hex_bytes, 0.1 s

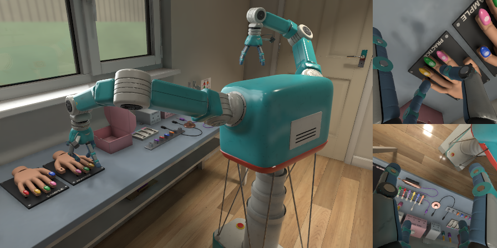R 329 188 1310, 0 100 0, -82 0 -57, 126, tips 0 -73 123, 72 0 123, 0 72 123, -72 0 123. L -383 472 837, -12 99 8, -60 -1 -80, 25, tips 0 19 123, 93 0 111, 0 -19 123, -96 0 109. Base. Camera 560, 0 37 93, 100 0 0

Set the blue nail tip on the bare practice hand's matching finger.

80080080080080080000080080080080080080080080080080080080084471176E800800800CD3800800800800800800800800800800800800800800800
